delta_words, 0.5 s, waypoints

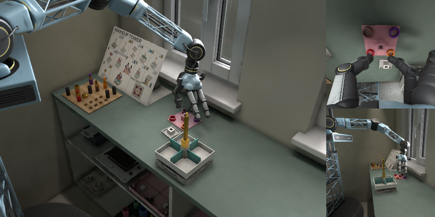R 95 925 1263, -16 97 -17, 64 -4 -77, 39, tips 0 -32 176, 30 124 157, 0 30 178, -30 125 157. Base. Camera 1009, 0 59 80, 100 0 0

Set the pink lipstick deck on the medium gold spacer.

R right 8 down 9 away 5 tipaway 1 ccw 2 tipright 1 close 1t500500500i500499500m500500500r500500500 B500500500
